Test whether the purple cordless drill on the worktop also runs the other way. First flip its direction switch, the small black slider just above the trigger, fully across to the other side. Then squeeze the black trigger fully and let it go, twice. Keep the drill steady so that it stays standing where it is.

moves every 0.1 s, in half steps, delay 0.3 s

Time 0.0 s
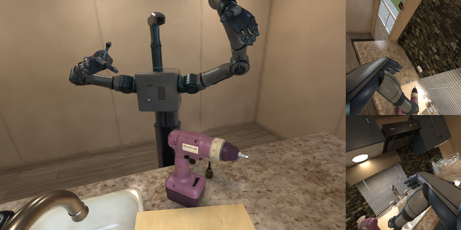C522 R432522427567528432436475427093t515490622i521603619m504605623r487605619l472601598e354545530 L553493411461541418413454519093t515510622i521397619m504395623r487394619l472398598e584533490

hold
Lm500501500
Li498500500m500515501r500508502l500502501
Li496500500m500539494r500536501l501519507
Li495500500m501558477r501558485l504543503
Lm502551466r503561464l509560482
Lm502530470r504539462l509549468
Li499500500r503516472l507526470
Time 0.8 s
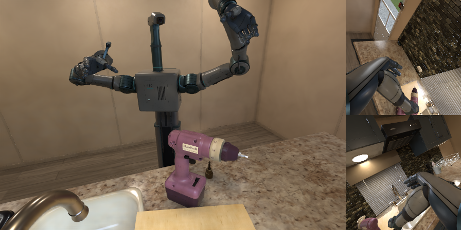C522 R432522427567528432436475427093t515490622i521603619m504605623r487605619l472601598e354545530 L553493411461541418413454519086t515510622i518397619m504422622r487417622l472409603e584533490

Lm501503493l503508483
Rt500501500i500499500m500499500r500499500l500499500 Lt500499500m500501498
R508508491502498499500t500504501i500498501 L495512496497500500500r500501498
R519520479502494496500t500511502i500495502m500497501r500498500l500499501 L486532491496502498500i500501500r500501498
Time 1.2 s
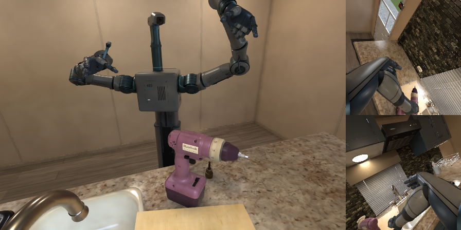C522 R432522427567528432436475427093t515490622i521603619m504605623r487605619l472601598e354545530 L553493411461541418413454519065t515510622i516397619m506463589r491468584l480466577e584533490

R532536459502490493500t500505501i500498501m500498500 L476554481492504496500t500496501i500504501m500500499l501500499
R544548445501486492500t500513501i500494501m500496500r500498500l500499501 L467574472488504494500t500490502i500509503m500501497r500501496l501500497
R552558436502484489500t500499500i500499501m500500499r500499500 L462586469485504493500t500495501i500503501m500500499r500500499l501500500
R556560434503482488500t500495499i500501500m500500499 L457594469485506493500t500487501i500511502m500501497r500501497l501500498
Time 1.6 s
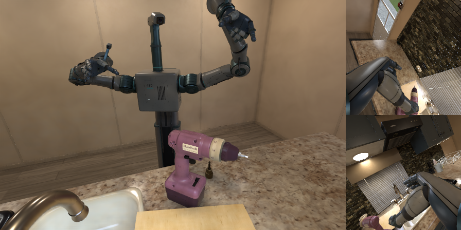C522 R435524424570527434438477425090t515497623i521600620m504603623r487604620l472601599e354545528 L551497410460539417413455520063t515509622i516398619m506464587r491469579l482468571e585536490

R556560434503482488500t500492498m500500499r500499500 L459592471485506493500t500505499i500496499m500499502r500499501l500499502
R557564433503482488500t500495498m500498500l500499500 L457594472485506493500t500505499
R556562434503482488500t500501500i500498501m500497501r500498500l500499501 L457594469485506493500t500508498i500493498
R557562433503482488500t500501500i500499501r500499500l500501500 L459594468485506493500m500500501
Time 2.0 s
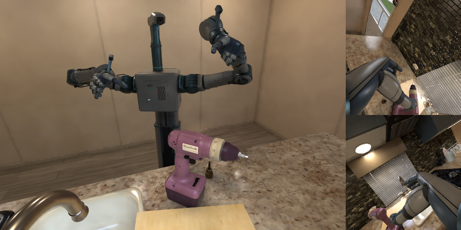C522 R447536410580522444447484417089t515497623i521599620m504602622r488602620l472600600e357544515 L543516403460532414411463528048t515498624i516407621m506464584r492469577l482468569e590547492

R559562432502482486500t500504500i500498500m500498500r500498500l500499501e540554426 L457596469485506493500t500498500i500504501m500501500r500501499l501500500
R557562433502482486500t500511501i500496501m500496500r500498500l500498501e545562430 L459594471485506493500t500486502i500515503m500502497r500501497l501501498
R556562431503482488500t500505501i500497501m500499500e550564436 L457594469485506493500t500496501i500499500m500500499r500500499l501500500
R556560431503482488500t501516500i500492502m500495500 L457594469482504493500t500482500i500511502m500501497r500501497l501500498
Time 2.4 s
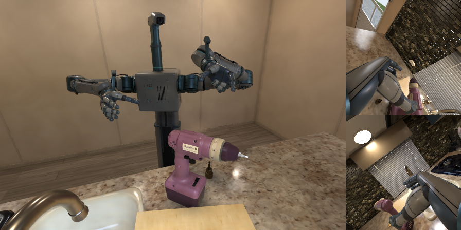C522 R459548398588517455457490410088t515496622i521598621m504599623r488600620l472599600e364550499 L534534396458525413411470534059t515506622i516400620m506463587r492468578l482467571e592554494

R554558435502484489500t500511499 L461590471485504493500t500504498i500496499m500499502r500500501l500499502
R550552440502484489500t500503499i500498500m500498500r500499500l500499501 L465582473488504494500t500507499i500496499
R544544448503486490500t499490499i500504499m500501500r500498500 L469572478488504494500m500499502l500500502e483518467
R535536457501490492500t500490500i500503500m500499500r500495500l500496502 L474560482489504496500t500505499i500497499e484518472
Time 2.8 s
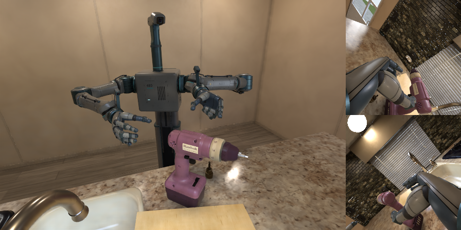C522 R472561383595509469470496405076t515505623i521594622m504596623r488598620l472597601e376563484 L525555389456517412411480540046t515496623i516406621m506464585r492469577l482468569e591558491

R528528467500494493500t500492500i500503500m500501500r500498500l500498501 L479546485493504498500e489514478
R521522475501494494500 L484534489493502498500
R511512484 L491520494
L496508498
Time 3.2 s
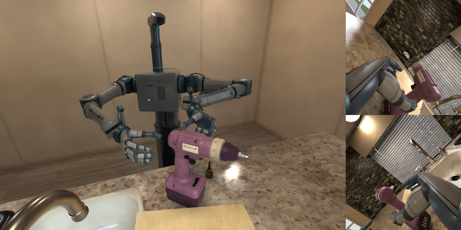C522 R482571372598502480480499402075t515504622i521593622m504594623r488596620l472595602e390572475 L518571384454511412411487544054t515503622i516403620m506464587r492469578l482468570e588561484

R500498500
R500498500
hold
hold
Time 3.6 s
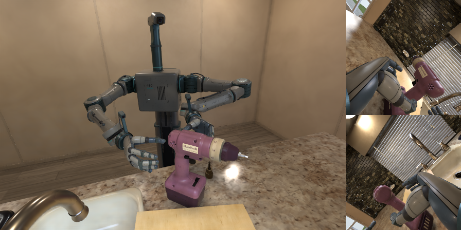C522 R485575368599500483483500401079t515501622i521594622m504595623r488595620l472594602e396575473 L516575382454509412412489545054t515503622i516403620m506464587r492469578l482468570e586563481

hold
hold
hold
hold
hold
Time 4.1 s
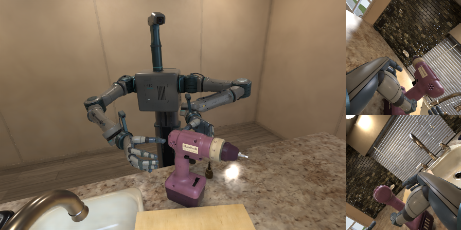C522 R485575368599500483483500401079t515501622i521594622m504595623r488595620l472594602e396575473 L516575382454509412412489545054t515503622i516403620m506464587r492469578l482468570e586563481

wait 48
R518496491t500503500i500499500m500499500r500499500l500499500
R539492481500502500500t500508500i500496501m500498500r500497500l500498501
R552492476498504501500t500502500i500499500m500499500
R555496474t500507500i500495501m500496500r500497500l500498501
R551498478t500499500i500497501m500499500
R543498483t500504500i500494501m500499500r500498500
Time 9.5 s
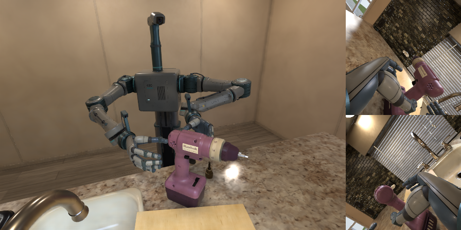C522 R488574367599500483483500401077t515502622i521594622m504594623r488595620l472593602e400574471 L516575382454509412412489545054t515503622i516403620m506464587r492469578l482468570e586563481

R530500490t500499500i500499500m500499500
R521500492t500504500i500498500m500498500r500497500l501498501
R512500493t500498500i500501500m500499500
R510498497t500504500i500497501m500498500r500496500l500496501
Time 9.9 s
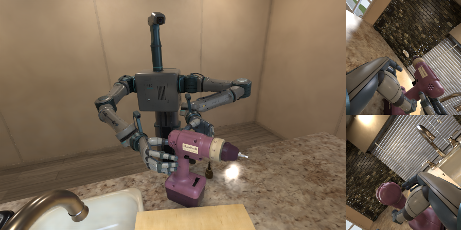C522 R499573362598500482482499402069t515507622i521589623m504592623r488592620l472591603e413573468 L516575382454509412411489545054t515503622i516403620m506464587r492469578l482468570e586563481

R508498501t500501500i500498500m500495500l500497501
R506500505t500503500i500497500r500496500l500497501
R505502506m500495500r500496500l500499500
R503500508t500502500m500496500l500498501
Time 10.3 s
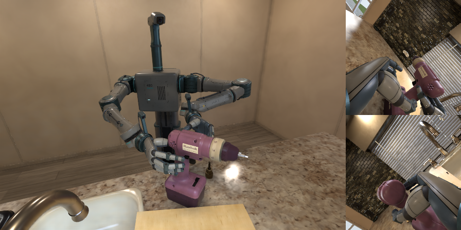C522 R504573360598500481481499402066t515508622i521587623m504591623r488589620l472589604e418573467 L516575382454509412412489545054t515503622i516403620m506464587r492469578l482468570e586563481

Rt500501500m500499500r500497500l500497501
Rt500502499i500498500r500497500l500496501
Rt500506499i500495501m500499500
Rt500507499
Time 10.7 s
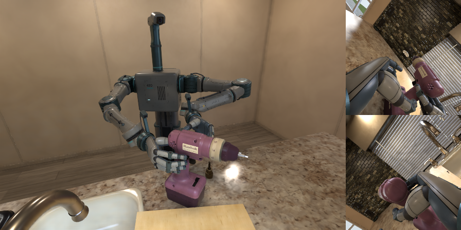C522 R505573361598500481481499402059t515511622i521585623m504585623r488584620l472586605e417573468 L516575382454509412412489545054t515503622i516403620m506464587r492469578l482468570e586563481

Rt500507499i499494500m500498499
hold
Rt500505500i499493500m500497500r500497500l500498501
Rt500504500i500492500m500496500r500496500l500497501
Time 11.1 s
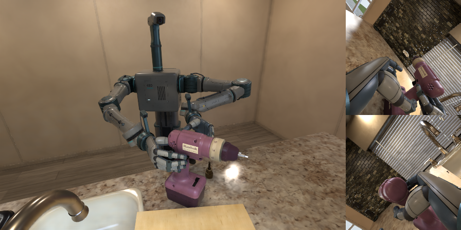C522 R505573362598500481481499402053t515516622i522585623m504583623r488581620l472582606e417573468 L516575382454509412412489545054t515503622i516403620m506464587r492469578l482468570e586563481

Rt500504499m500496500r500496500l500497501
Rt500504499i500493500m500497500r500497500l500497501
Rm500497500r500497500l500497500
Rt500507499i500491499m500494500r500494500l500494501
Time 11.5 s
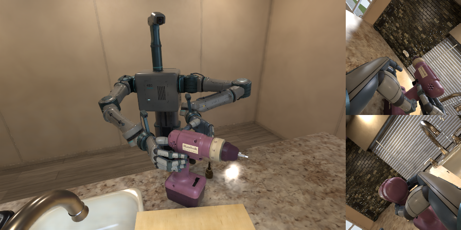C522 R505573362598500481481499402043t515522621i521581623m504580623r488579620l472580607e417573468 L516575382454509412412489545054t515503622i516403620m506464587r492469578l482468570e586563481

Rt500508499i500490499m500493500r500493500l500494500
Rl500495500
Rl500496500
Rt500505499i499493499m500498499
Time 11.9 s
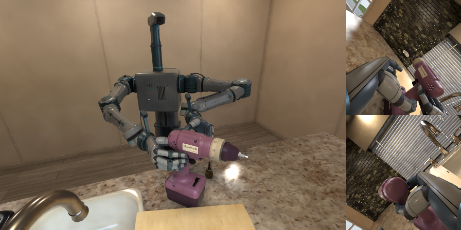C522 R505573362598500481481499402037t515525621i521577623m504576622r488574620l472576607e417573468 L516575382454509412412489545054t515503622i516403620m506464587r492469578l482468570e586563481

Rt500503500i499495500
Rt500501500m500499500
Ri499496500
Rt501500500
hold
Rt500499500
Ri500497500
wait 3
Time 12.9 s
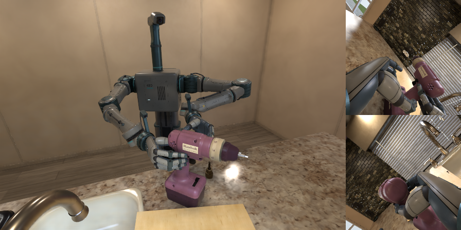C522 R505573362598500481481499402038t516522622i521576624m504574623r488570620l472569608e417573468 L516575382454509412412489545054t515503622i516403620m506464587r492469578l482468570e586563481

Rt500499500
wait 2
Ri500499499m500500499r500503499l500507500
Ri500498499
Ri499497499r500504499
hold
Ri499495500r500501500
hold
Ri500494500m500500501
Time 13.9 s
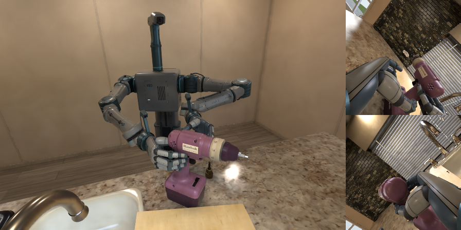C522 R505573362598500481481499402039t515522622i521577623m504574622r488574619l472576607e417573468 L516575382454509412412489545054t515503622i516403620m506464587r492469578l482468570e586563481

hold
Ri500493499
Rm500499500
Ri499493499
hold
Ri499493500
hold
Ri499492499
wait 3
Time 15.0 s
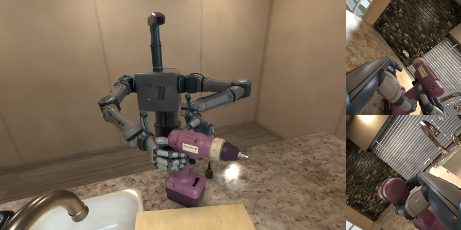C522 R505573362598500481481499402038t515521622i521575623m504574623r488575619l472576607e417573468 L516575382454509412412489545054t515503622i516403620m506464587r492469578l482468570e586563481

Ri500492499
hold
hold
hold
hold
Ri499492499
hold
hold
Ri499491499
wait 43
Ri499492500
hold
hold
R502502503t499500500
Ri499492499
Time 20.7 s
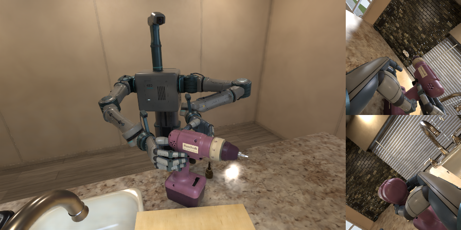C522 R505573362598500481481499402038t515521622i521574623m504574623r488575619l472576607e417573468 L516575382454509412412489545054t515503622i516403620m506464587r492469578l482468570e586563481

hold
Ri500493498
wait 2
Ri499493499
hold
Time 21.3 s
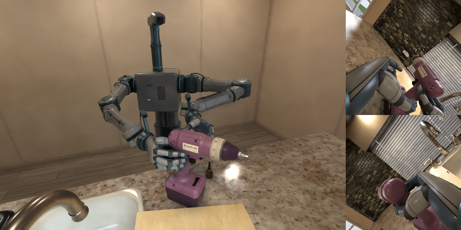C522 R505573362598500481481499402038t515521622i521574624m504574623r488575619l472576607e417573468 L516575382454509412412489545054t515503622i516403620m506464587r492469578l482468570e586563481

hold
hold
hold
hold
hold
Ri500492499
hold
hold
Ri499492499
hold
Ri499491499
hold
hold
hold
hold
Ri499492499
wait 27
Ri499491500
hold
hold
Rt501501500i499492499
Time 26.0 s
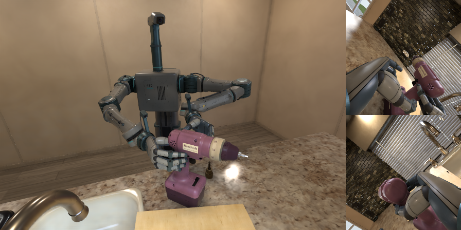C522 R505573362598500481481499402038t515521622i521574623m504574623r488575619l472576607e417573468 L516575382454509412412489545054t515503622i516403620m506464587r492469578l482468570e586563481

hold
Ri499492498
Ri499494498
hold
hold
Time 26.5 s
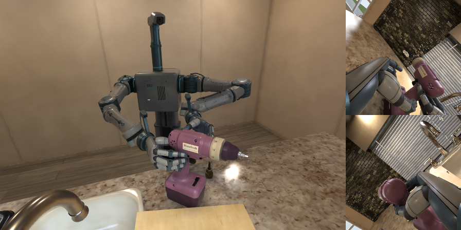C522 R505573362598500481481499402038t515521622i521573624m504574623r488575619l472576607e417573468 L516575382454509412412489545054t515503622i516403620m506464587r492469578l482468570e586563481

Ri500493499
hold
hold
Ri500492499
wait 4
Ri499492500
hold
hold
Ri499492499
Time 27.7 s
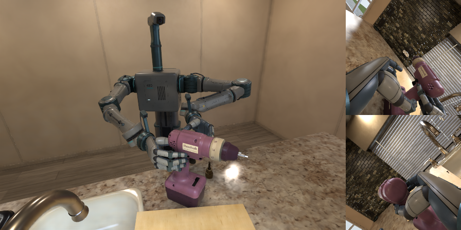C522 R505573362598500481481499402038t515521622i522574623m504574623r488575619l472576607e417573468 L516575382454509412412489545054t515503622i516403620m506464587r492469578l482468570e586563481

hold
hold
Rt499500500
hold
hold
hold
Ri499493498
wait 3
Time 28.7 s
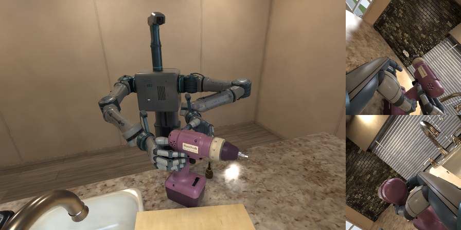C522 R505573362598500481481499402038t515521622i521574623m504574623r488575619l472576607e417573468 L516575382454509412412489545054t515503622i516403620m506464587r492469578l482468570e586563481

Ri499492499
Rt501500500
hold
hold
Ri499492500
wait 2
Ri500492499
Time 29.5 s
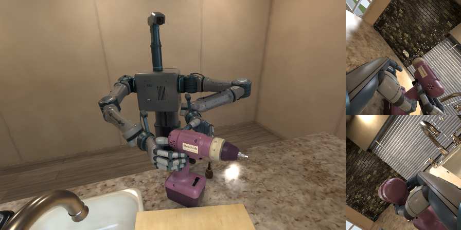C522 R505573362598500481481499402038t515521622i521574622m504574623r488575619l472576607e417573468 L516575382454509412412489545054t515503622i516403620m506464587r492469578l482468570e586563481

hold
hold
hold
hold
Rt499501500
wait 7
Rt500501500
hold
Ri499493499
Ri499493498
hold
hold
Ri500492499
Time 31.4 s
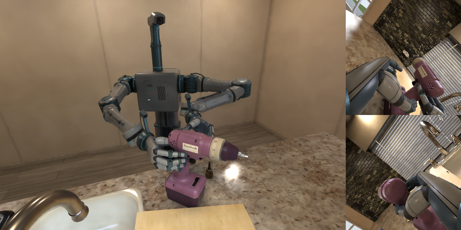C522 R505573362598500481481499402038t515521622i521574623m504574623r488575619l472576607e417573468 L516575382454509412412489545054t515503622i516403620m506464587r492469578l482468570e586563481

Rt500499500
Rt500499500
Rt500499500
Rt500501500
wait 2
Ri499492500
R500500500
hold
R502500503
R502500503
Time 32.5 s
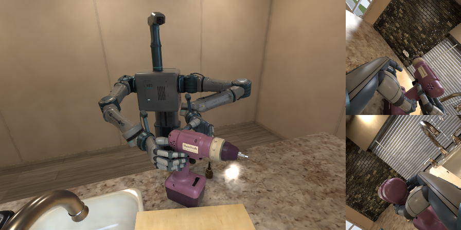C522 R505573362598500481481499402038t515521622i521574623m504574623r488575619l472576607e417573468 L516575382454509412412489545054t515503622i516403620m506464587r492469578l482468570e586563481

Rt500493500i499500500m500507500r500507500l500506499
Rt501485499i499508500m500513500r500512500l501509498
Ri499510500l501509498
Rt500493500i500510500l500507498
Ri500507499
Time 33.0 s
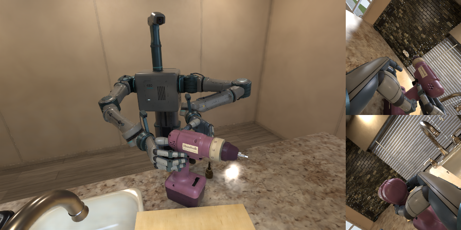C522 R505573361598500481481499402038t515521622i521573623m504574623r488575619l472576607e417573468 L516575382454509412412489545054t515503622i516403620m506464587r492469578l482468570e586563481

Ri501503500
Rt500501500
hold
hold
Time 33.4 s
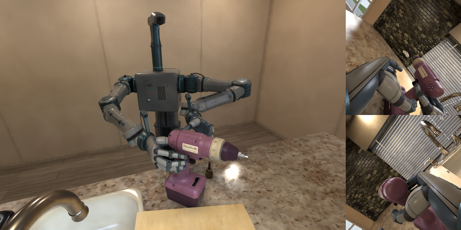C522 R505573362598500481481499402063t515508622i520585623m504586623r488586619l472587605e417573468 L516575382454509412412489545054t515503622i516403620m506464587r492469578l482468570e586563481

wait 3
R496500501t500498500i500502500m500502500r500502500l500501500
R481502504
R460502510t500495500i500505499m500505500r500505500l500504499 L498502494t500499501i500497500
R436502515 L492504476500502500500
R421502521t500495500i500505499m500505500r500506500l500505498 L485506456t500498500i500501500
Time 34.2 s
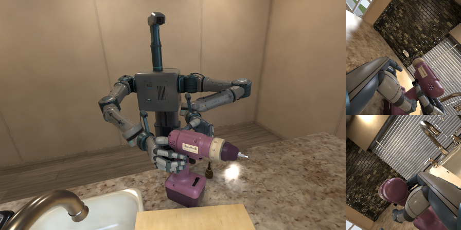C522 R505573362598500481481499402063t515508622i521586623m504587623r488587619l472588605e416573468 L516575382454509412412489545054t515503622i516403620m506464587r492469578l482468570e586563481

R415502526l500503499 L478508444t500483500i500511502m500501498r500500498l501500499
R420500529t500496500i500504499m500504500r500504500l500503499 L474508442t500496500i500502501m500499500r499500500l501500500
R433500527 L476506451m500500501
R445500523t500497500r500502500l500502499 L481504464t500499500i500499500m500500501r499500500
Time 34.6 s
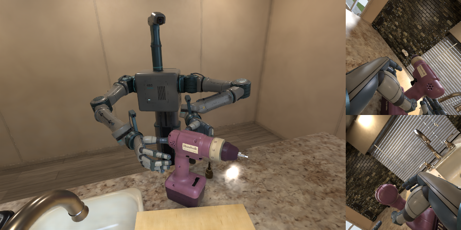C522 R492573365598500481481499402073t515503622i521591622m504592623r488592619l472592603e403574470 L514576377453508412412489546054t515502622i516401620m506464587r492469578l482468570e584562478

R459500518m500501500 L487502475t500499500r500500499
R471500511i500501500 L491500482t500500499i500504501r500500499
R486500505 L492500486t500502500l500499501
R496500501502500499500 L496502491t500499500i500503501
